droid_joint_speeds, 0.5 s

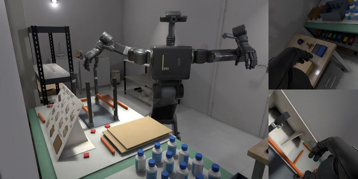R joints 75 136 -54 134 78 -89 47, 122 -563 367, -22 -17 -96, 63 -78 0, 29, tips 15 25 125, 24 68 125, 6 69 125, -9 40 66, -21 39 60. L joints 92 94 -50 131 95 -92 37, 295 368 408, 1 1 -100, -100 1 -1, 96, tips 15 12 123, 21 -106 124, 4 -106 125, -13 -107 122, -28 -104 102. Torso joints 387. Base. Camera 1342 -336 598, -95 5 -30, 5 100 0

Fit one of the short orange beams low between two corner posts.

[-0.01, -0.01, 0.03, 0.02, 0.01, -0.02, 0.03, 0.69, 0.000, 0.000, 0.000, 0.000, 0.000, 0.000, 0.000, 0.000, 0.000, 0.000, 0.000, 0.000, 0.000, 0.000, 0.000, -0.01, 0.03, -0.02, -0.02, 0.00, 0.03, -0.04, 0.00, 0.000, 0.000, 0.000, 0.000, 0.000, 0.000, 0.000, 0.000, 0.000, 0.000, 0.000, 0.000, 0.000, 0.000, 0.000, 0.000, -0.020, -0.220, 0.342]
